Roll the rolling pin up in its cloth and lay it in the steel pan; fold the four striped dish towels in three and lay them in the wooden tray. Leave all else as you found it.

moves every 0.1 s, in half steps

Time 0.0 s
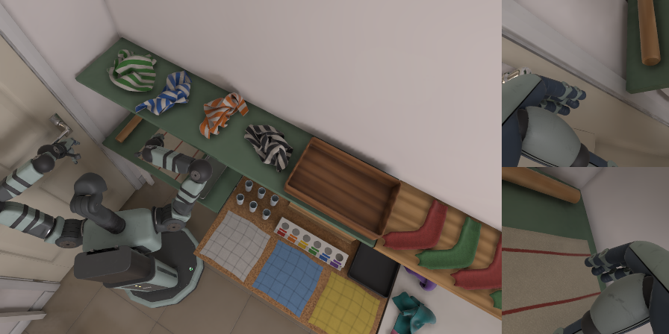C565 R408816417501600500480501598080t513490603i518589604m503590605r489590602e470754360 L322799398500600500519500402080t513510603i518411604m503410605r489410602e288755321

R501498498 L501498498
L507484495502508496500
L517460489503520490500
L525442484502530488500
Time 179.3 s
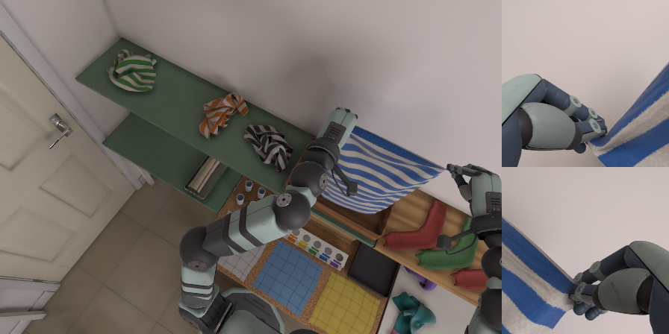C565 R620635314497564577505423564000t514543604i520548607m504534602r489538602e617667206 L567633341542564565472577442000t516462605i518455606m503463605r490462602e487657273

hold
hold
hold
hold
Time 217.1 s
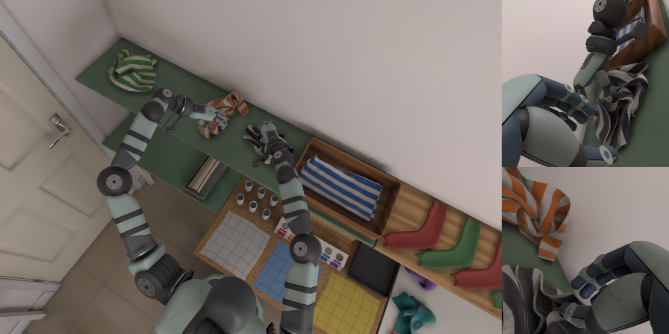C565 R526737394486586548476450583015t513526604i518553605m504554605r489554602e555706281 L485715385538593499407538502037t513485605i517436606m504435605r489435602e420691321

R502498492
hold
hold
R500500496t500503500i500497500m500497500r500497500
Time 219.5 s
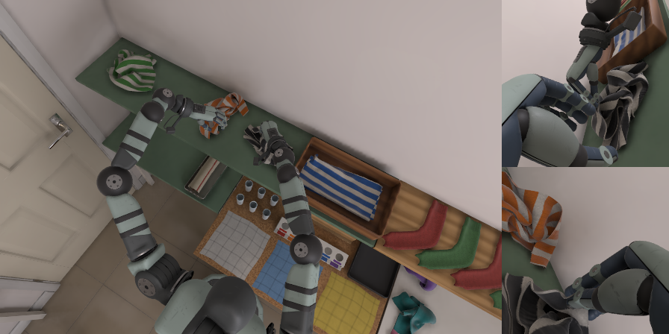C565 R526731394486586548476450583000t511537605i518541605m504542606r489538602e555704280 L485715385538593499407538502037t513485605i517436606m504435605r489435602e420691321

R503460481
R504460480
R504460480
R505464482
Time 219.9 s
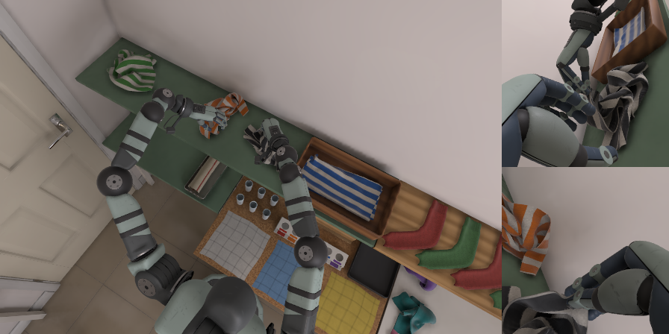C565 R527723391486586548476450583000t511537605i518541605m504542606r489538602e557698278 L485715385538593499407538502037t513485605i517436606m504435605r489435602e420691321

R505476487
hold
hold
hold
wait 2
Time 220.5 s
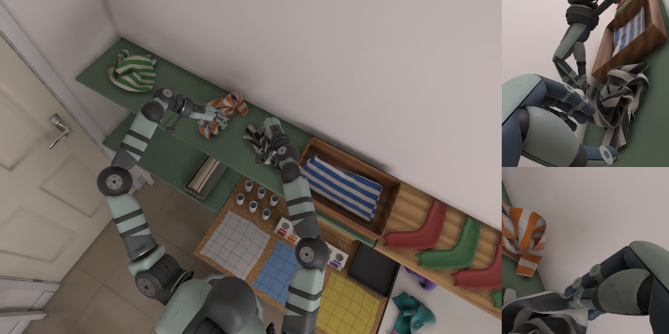C565 R527721390486587548476450583000t511537605i518541605m504542606r489538602e557696277 L485715386538593499407538501037t513485605i517436606m504435605r489435602e420691321

R500476487500502500500 L499498490501502498500
R501454480500504500500 L494498486501504498500
R503442477 L492498482501504498500
R502442479500502500500e485484494 L492498482499504497500
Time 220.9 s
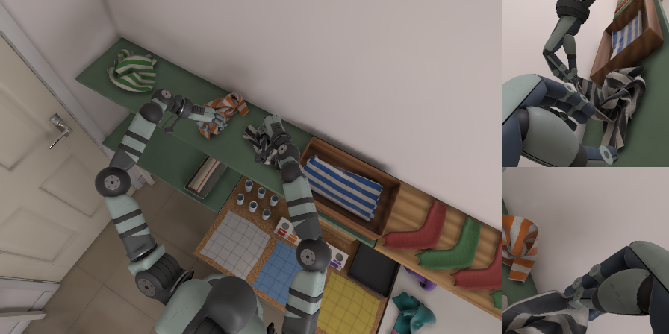C565 R528715388487587548478450584000t511537605i518541605m504542606r489538602e557692275 L484715384538592499408538503037t513485605i517436606m504435605r489435602e418691320

R504444480500504500500e484486496 L495500484499504497500
R504446480e482484495 L497500485499504497500
R504444480500502500500 L494500486501504498500
R502446479500504500500 L493500483501504498500
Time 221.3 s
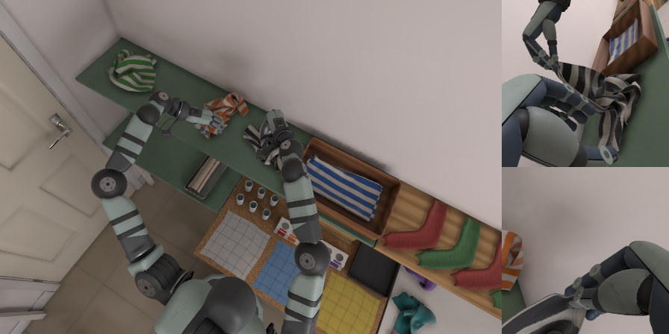C565 R528702385488587548479450584000t511537605i518541605m504542606r489538602e555687273 L483715381540592497409540506037t513485605i517436606m504435605r489435602e416692319

R502444479 L493500483499504497500
R502444476500504500500 L493500483
R501446473502504501500 L494500486501504498500
R500450470503506499500 L494500486501504498500
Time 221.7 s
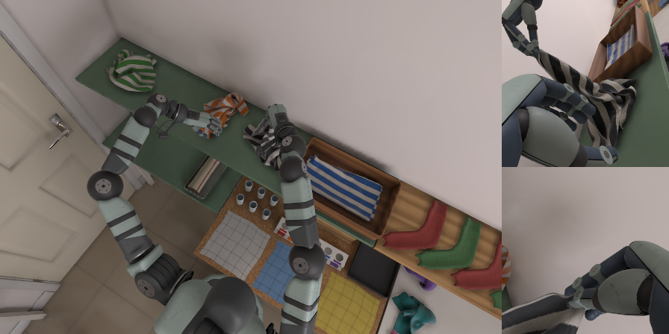C565 R528691381489587549482450585000t511537605i518541605m504542606r489538602e551682270 L481716379542591496409542508037t513485605i517436606m504435605r489435602e414693318

R504450468504506500500 L495500484499504497500
R502450467504506502500 L495500484
R499450468504506502500 L495500484499502497500
R497450467502506501500 L495500484499504497500
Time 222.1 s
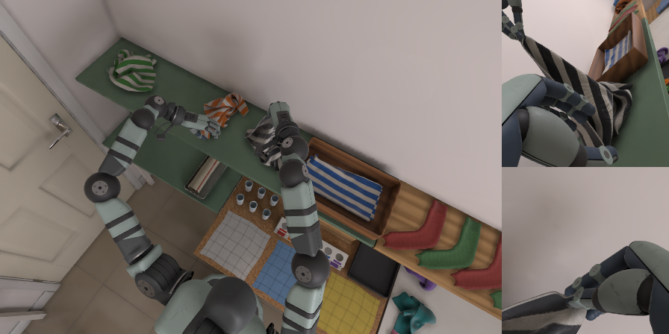C565 R528680376491585552486448584000t511538605i518541605m504542606r489538602e550677265 L480716376543590495410543510037t513485605i517436606m504435605r489435602e411694317

R497450467503506499500 L496500482
R499450468503508499500 L498498483501502498500
R501450469502508501500 L501498482501502498500
R500452466502506501500 L502500483501502498500
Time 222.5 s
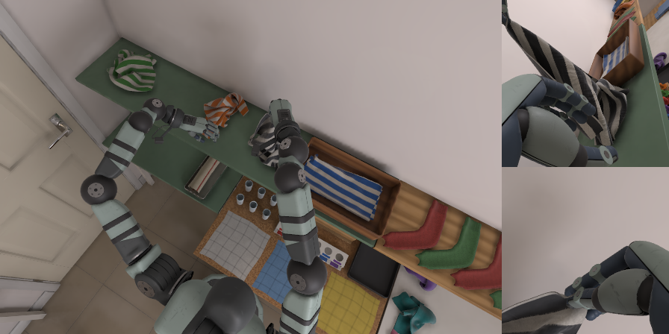C565 R528669370494585553490447584000t511538605i518541605m504542606r489538602e546672262 L479716374544589494411545512037t513485605i517436606m504435605r489435602e409695316

R499464459502508501500 L502500483501502498500
R500480450502510501500 L502498483499502497500
R499488443502510501500e532476465 L501498480
R499492438500510500500e530478466 L501498480501502498500
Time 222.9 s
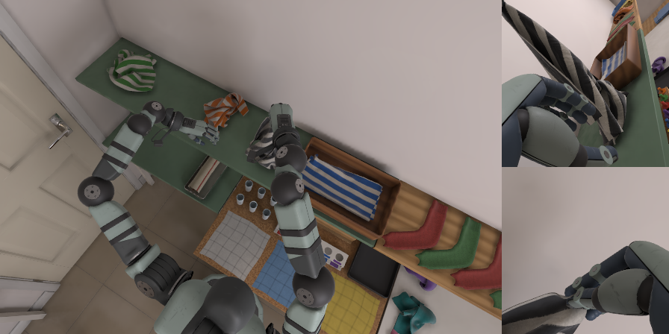C565 R527664363496584554495446584000t511538605i519541605m504542606r489538602e550667255 L479717371545589493412546513037t513485605i517436606m504435605r489435602e407696315

R497494437500512500500e523478465 L501500482501502498500
R496494439500512500500 L501500482499502497500
R495494438500510500500 L500500484
R498494440498510499500 L501500485501502498500
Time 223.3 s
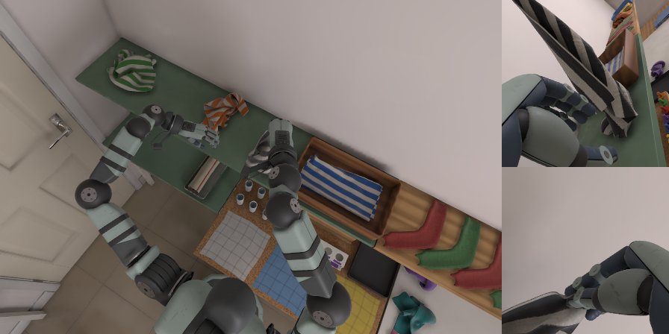C565 R527663349501584555502445584000t511538605i519541605m504542606r489538602e556662246 L480717368547588492413547514037t513485605i517436606m504435605r489435602e404697313

R508498443498512499500 L502500483501502498500
R515502447497514501500 L501500480e496514503
R523508449497514501500 L501498482498502499500e496512503
R528512452496512500500 L501500485499502497500
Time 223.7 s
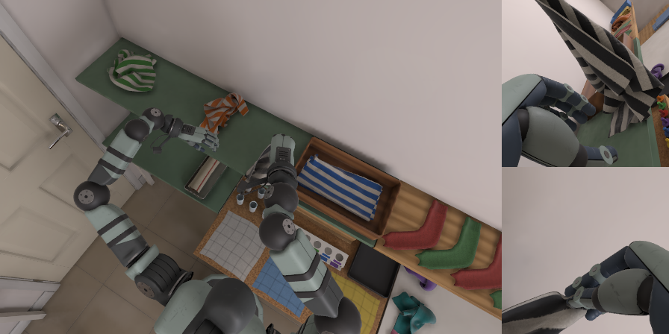C565 R530663339507584553510446584000t512538605i519541605m504542606r489538602e558659239 L480717365548588492414548515037t513485605i517436606m504435605r489435602e403700313

R532512454495512502500 L501500485501502498500
R532512454495514502500 L502500483501502498500
R531512451497514501500 L501500482
R529510454497512501500 L501498482498502499500
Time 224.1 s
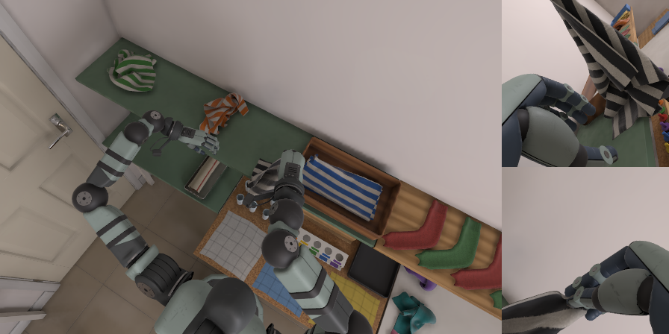C565 R536666329511586550518449584000t512538605i519542605m504542606r489538602e563658232 L480717362549587491415550516037t513485605i517436606m504435605r489435602e401701312

R519506469497508501500 L500498487
hold
hold
hold
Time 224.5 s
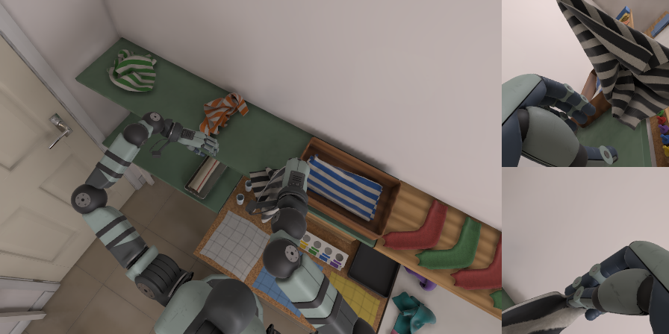C565 R539667326512586549521450584000t512538605i519542605m504542606r489538602e564657230 L480717361549587490415550516037t513485605i517436606m504435605r489435602e401702312

hold
hold
hold
R502500496
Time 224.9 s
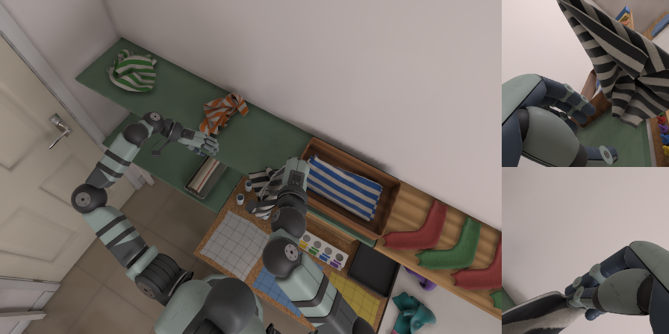C565 R539667326513587549521450584000t512538605i519542605m504542606r489538602e564657230 L480717361549587490415550516037t513485605i517436606m504435605r489435602e401702312

R501500498 L503498495
L502498496
hold
hold
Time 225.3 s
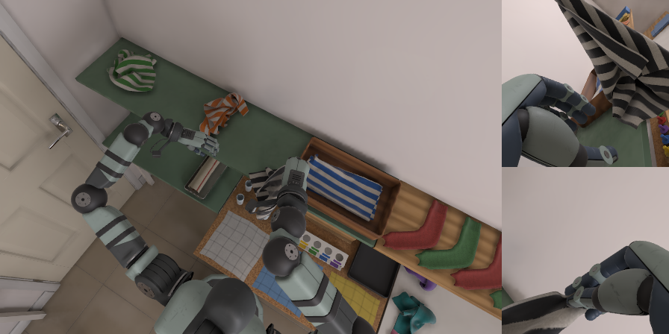C565 R539667326512587549521450584000t512538605i519542605m504542606r489538602e564657231 L480717361549587490415550516037t513485605i517436606m504435605r489435602e401702312

hold
R501498494
hold
hold
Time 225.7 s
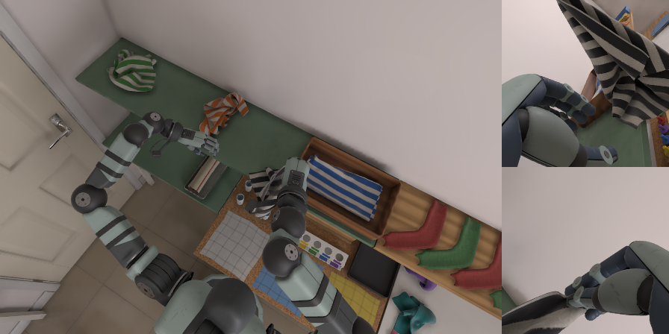C565 R539667326512587549521450584000t512538605i519542605m504542606r489538602e564657230 L480717361549587490415550516037t513485605i517436606m504435605r489435602e401702312

hold
hold
hold
hold
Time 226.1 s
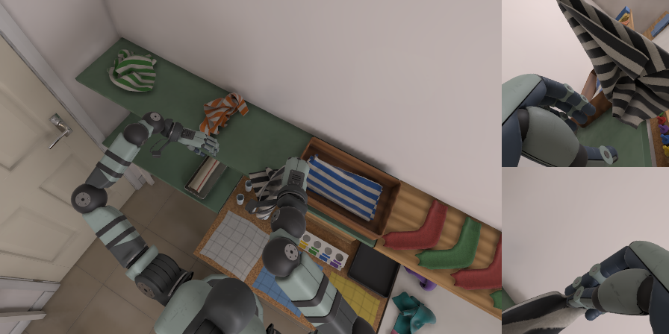C565 R539667326512587549521450584000t512538605i519542605m504542606r489538602e564657230 L480717361549587490415550516037t513485605i517436606m504435605r489435602e401702312

hold
hold
hold
hold
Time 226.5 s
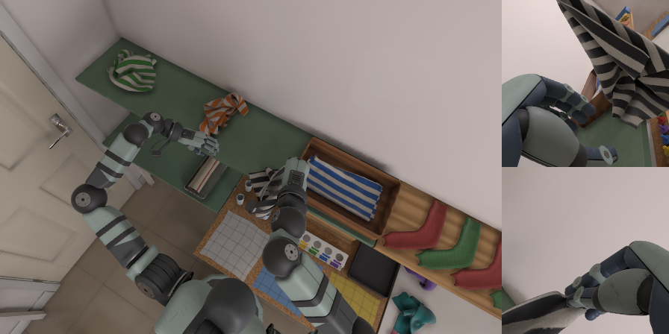C565 R539667326512587549521450584000t512538605i519542605m504542606r489538602e564657230 L480717361549587490415550516037t513485605i517436606m504435605r489435602e401702312

hold
hold
hold
hold
hold
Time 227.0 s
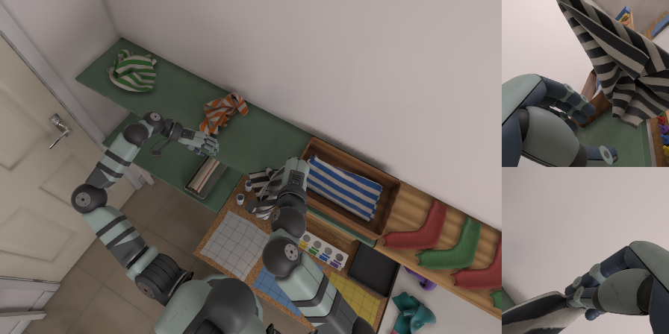C565 R539667326512587549521450584000t512538605i519542605m504542606r489538602e564657230 L480717361549587490415550516037t513485605i517436606m504435605r489435602e401702312

hold
R502496496 L502496496
R501480494505502498500 L506482494492492502500
R503464490508502498500 L509464491480484507500
R504454488511502497500e490496497 L511456488475480509500
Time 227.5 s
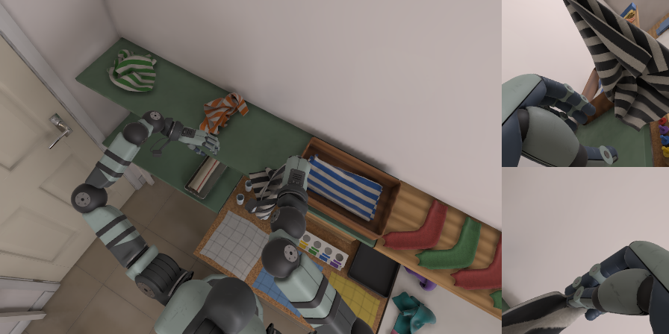C565 R539663326514585551522447582000t512538605i519542605m504542606r489538602e563657229 L481714360547587487413549508037t513485605i517436606m504435605r489435602e401700312

R505452487511504497500 L511454488475478509500
R504454488511504497500 L513456489476478510500
R502454492511502497500 L512456491476480510500
R502454492513502498500 L511458492475480509500
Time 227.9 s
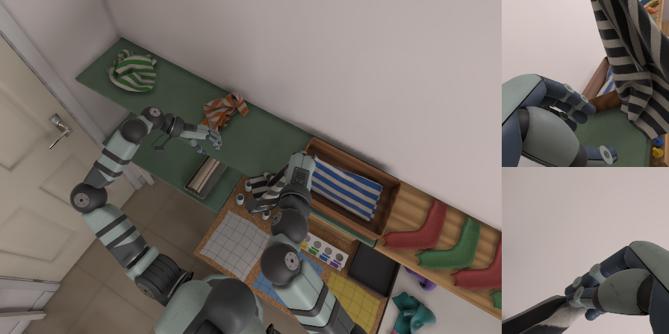C565 R539654325517580557522441578000t512538605i519542605m504542606r489538602e560655228 L483705358544587478410542486037t513485605i517436606m504435605r489435602e403695311

R505454491513504498500 L512456491476480507500
R506456489511504497500 L511456488477480508500
R504454488511504497500 L511456488476480510500
R508456486511504497500 L514460487476478507500
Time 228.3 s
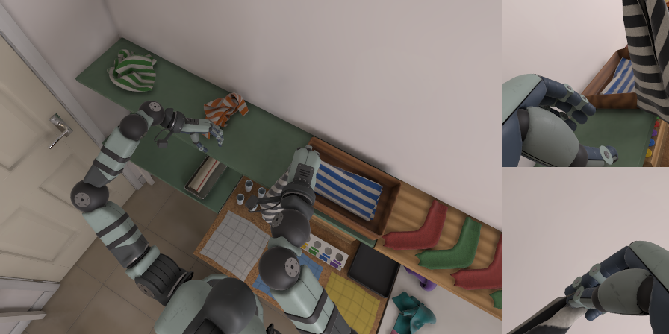C565 R540644324520575563522434572000t512538605i519542605m504542606r489538602e556654226 L485696357542585469411531466037t513485605i517436606m504435605r489435602e407689310

R513458484511504497500 L520464484476478503500
R517458484514504496500 L527468478476478498500
R517458484514504496500 L533472472476478494500
R517458484511504497500 L536474472477478492500
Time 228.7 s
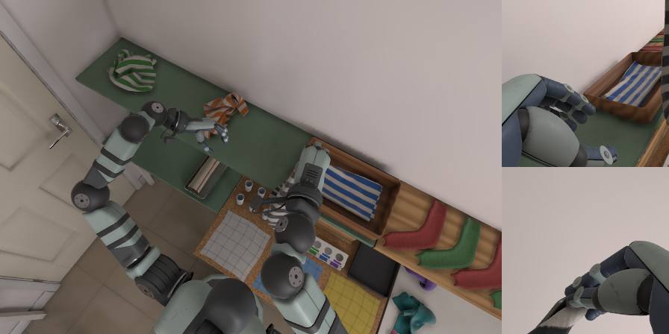C565 R543635322524569568522428565000t512538605i519542605m504542606r489538602e555654223 L491689353548579461418524447037t513485605i517436606m504435605r489435602e408688310

R516458483511506497500 L537474470477478492500
R517460484512506495500 L537474470477478492500
R520460484512506495500 L537474470475478491500
R527466480510506499500 L537476470474478493500
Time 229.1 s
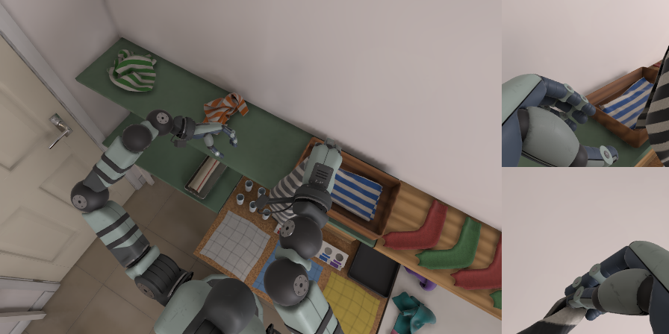C565 R546627320528564572522423560000t512538605i519541605m504542606r489538602e553653222 L497684348558570457428518433037t513485605i517436606m504435605r489435602e407690311

R532474479507506499500 L537476470476478494500
R536478476505508498500 L538474468477478492500
R537478477504508497500e505500498 L538474468477476492500
R536478476503508499500e506500501 L536474467477476492500
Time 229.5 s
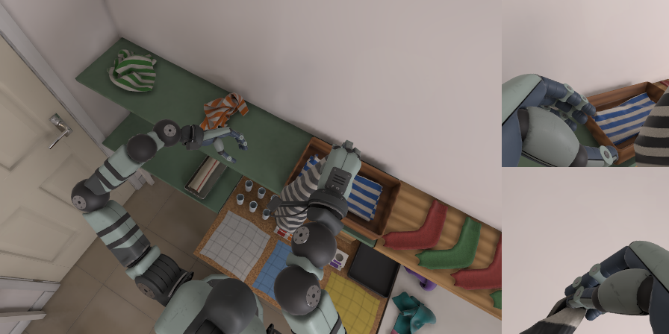C565 R554621316533560573524420554000t512538605i519542605m504542606r489538602e554653220 L506678341569557456443507418037t513485605i517436606m504435605r489435602e407689310

R535482478503508499500e506500501 L534476471477480492500
R522488485 L522484480485488494500
hold
hold
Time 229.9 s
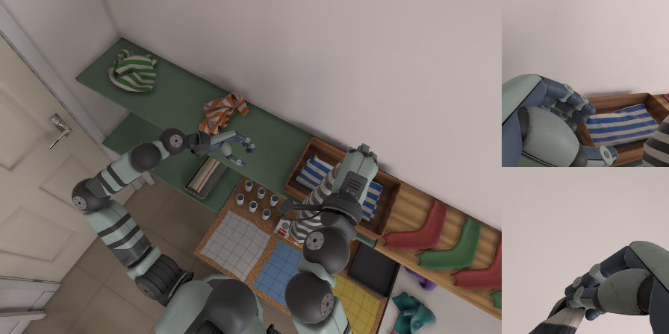C565 R559619313536559573526419553000t512538605i519542605m504542606r489538602e555653219 L511675337576550457451500413037t513485605i517436606m504435605r489435602e408687310

hold
hold
hold
hold
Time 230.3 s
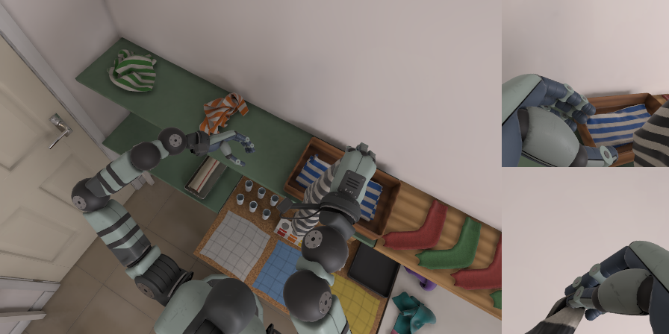C565 R558619314536559573526419553000t512538605i519542605m504542606r489538602e555653219 L511675338576550457451500413037t513485605i517436606m504435605r489435602e408687310

hold
hold
hold
hold
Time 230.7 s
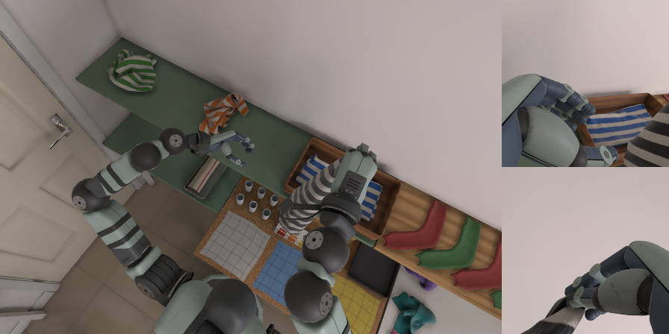C565 R558619313536559573526419553000t512538605i519542605m504542606r489538602e555653219 L511675338576550457451500413037t513485605i517436606m504435605r489435602e408687310

hold
hold
hold
R503498495
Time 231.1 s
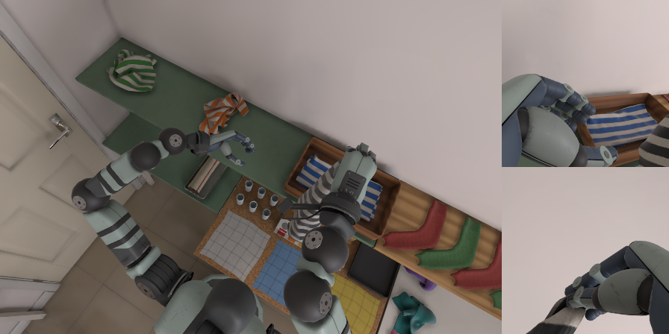C565 R558619314536559573526419553000t512538605i519542605m504542606r489538602e555653219 L511675338576550457451500413037t513485605i517436606m504435605r489435602e408687310

hold
hold
hold
hold
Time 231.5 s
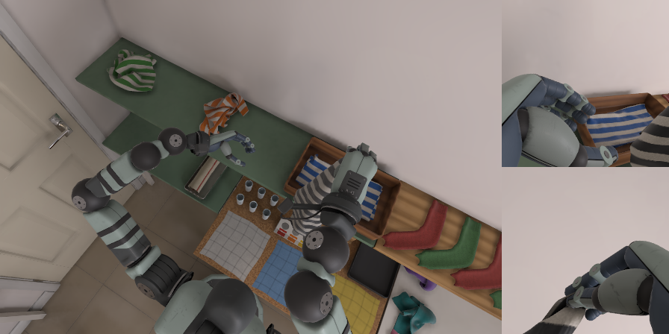C565 R559619313536559573526419553000t512538605i519542605m504542606r489538602e555653219 L511675338576550457451500413037t513485605i517436606m504435605r489435602e408687310

hold
hold
hold
hold
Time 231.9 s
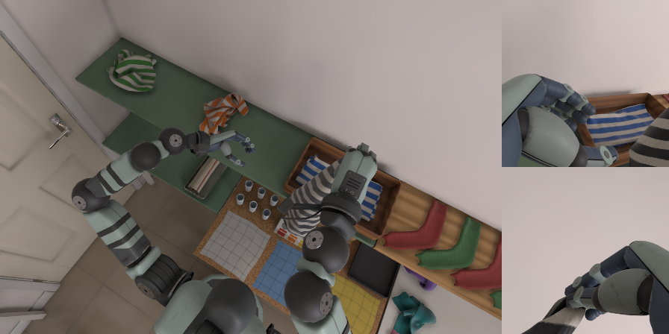C565 R559619313536559573526419553000t512538605i519542605m504542606r489538602e555653219 L511675338576550457451500413037t513485605i517436606m504435605r489435602e408687310

hold
hold
hold
hold
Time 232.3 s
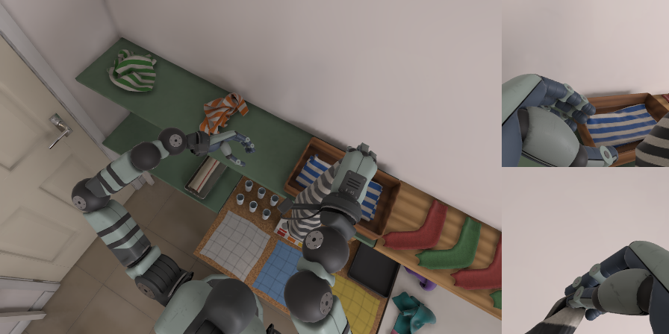C565 R559619314536559573526419553000t512538605i519542605m504542606r489538602e555653219 L511675338576550457451500413037t513485605i517436606m504435605r489435602e408687310

hold
hold
hold
hold
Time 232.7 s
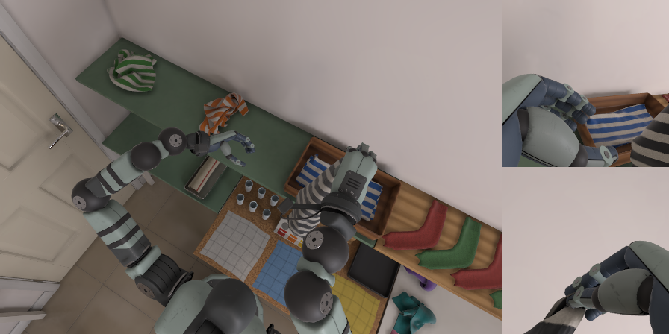C565 R559619313536559573526419553000t512538605i519542605m504542606r489538602e555653219 L511675338576550457451500413037t513485605i517436606m504435605r489435602e408687310

hold
hold
hold
hold
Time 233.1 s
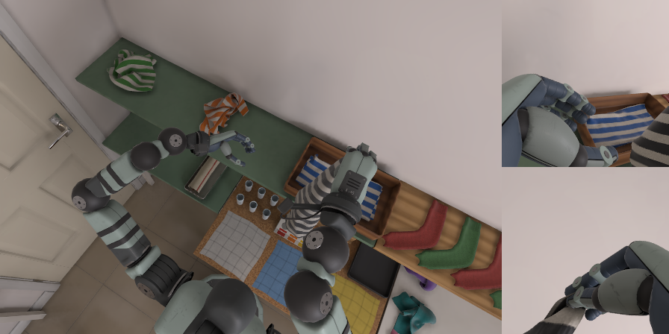C565 R559619313536559573526419553000t512538605i519542605m504542606r489538602e555653219 L511675338576550457451500413037t513485605i517436606m504435605r489435602e408687310

hold
hold
hold
hold
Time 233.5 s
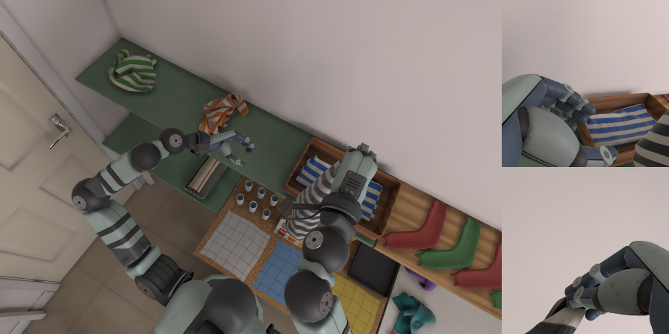C565 R559619313536559573526419553000t512538605i519542605m504542606r489538602e555653219 L511675338576550457451500413037t513485605i517436606m504435605r489435602e408687310

hold
hold
hold
hold
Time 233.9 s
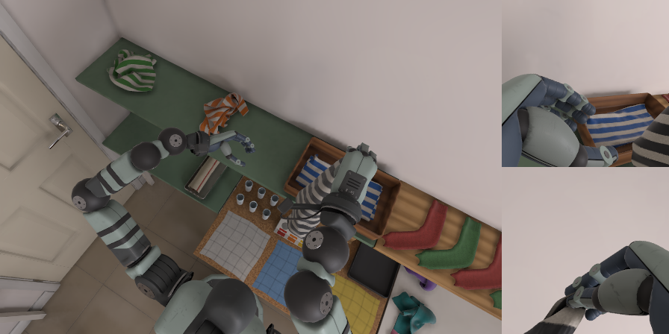C565 R559619313536559573526419553000t512538605i519542605m504542606r489538602e555653219 L511675338576550457451500413037t513485605i517436606m504435605r489435602e408687310

hold
hold
hold
hold
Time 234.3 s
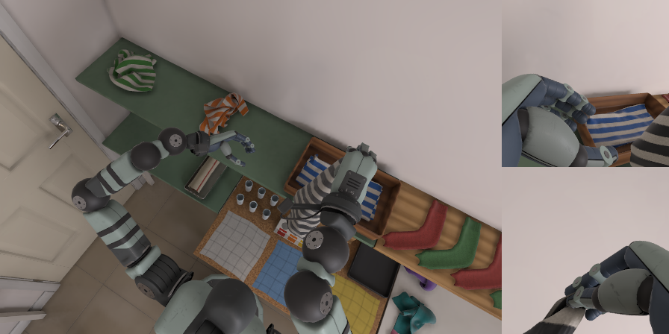C565 R559619313536559573526419553000t512538605i519542605m504542606r489538602e555653219 L511675338576550457451500413037t513485605i517436606m504435605r489435602e408687310

hold
hold
hold
hold
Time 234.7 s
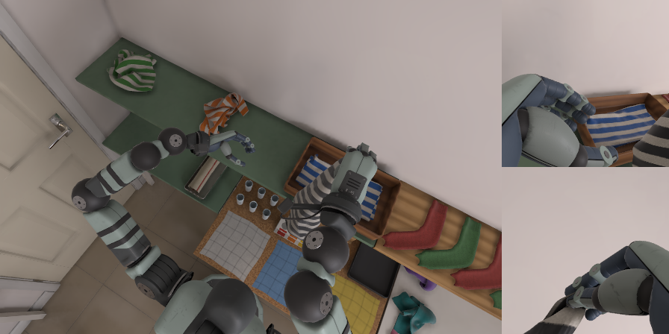C565 R559619313536559573526419553000t512538605i519542605m504542606r489538602e555653219 L511675338576550457451500413037t513485605i517436606m504435605r489435602e408687310

hold
hold
hold
hold
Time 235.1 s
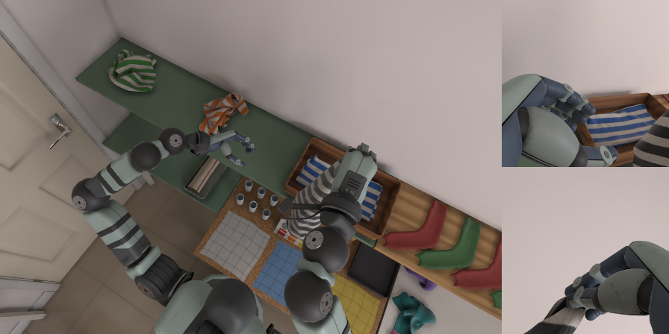C565 R559619313536559573526419553000t512538605i519542605m504542606r489538602e555653219 L511675338576550457451500413037t513485605i517436606m504435605r489435602e408687310

hold
hold
hold
hold
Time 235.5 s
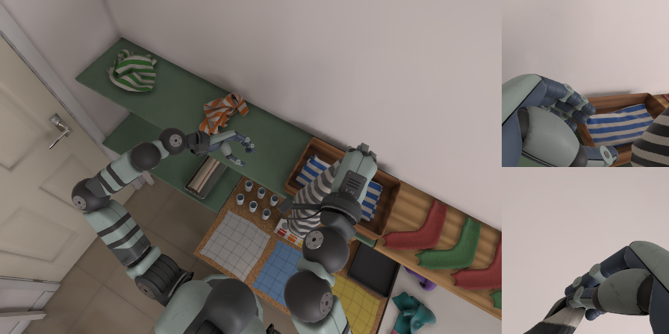C565 R559619313536559573526419553000t512538605i519542605m504542606r489538602e555653219 L511675338576550457451500413037t513485605i517436606m504435605r489435602e408687310

hold
hold
hold
hold
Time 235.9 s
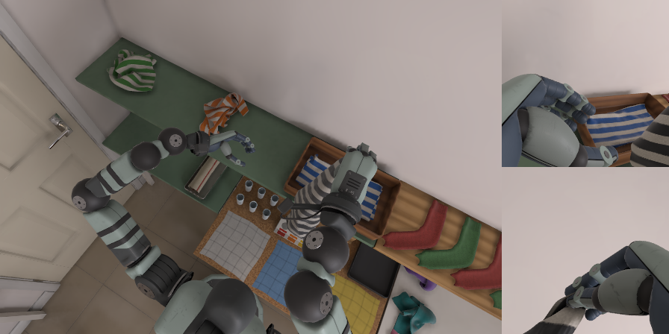C565 R559619313536559573526419553000t512538605i519542605m504542606r489538602e555653219 L511675338576550457451500413037t513485605i517436606m504435605r489435602e408687310

hold
hold
hold
hold
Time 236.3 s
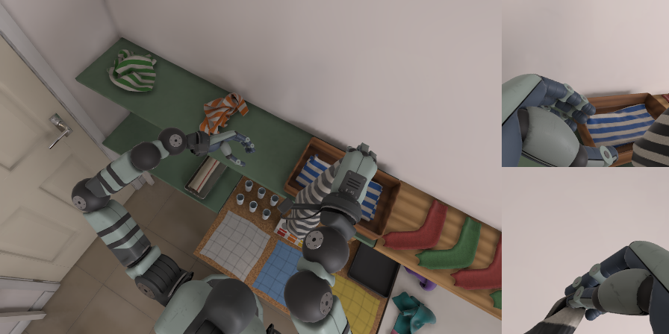C565 R559619313536559573526419553000t512538605i519542605m504542606r489538602e555653219 L511675338576550457451500413037t513485605i517436606m504435605r489435602e408687310

hold
hold
hold
hold
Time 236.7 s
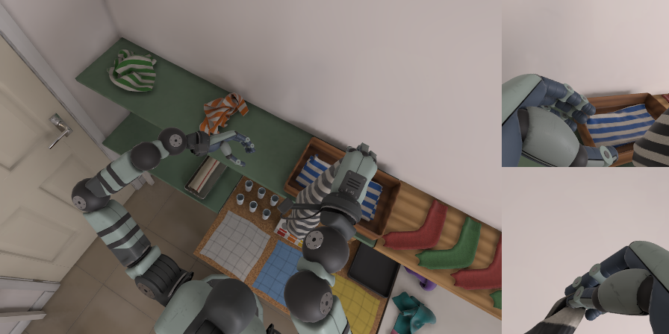C565 R559619313536559573526419553000t512538605i519542605m504542606r489538602e555653219 L511675338576550457451500413037t513485605i517436606m504435605r489435602e408687310

hold
hold
hold
hold
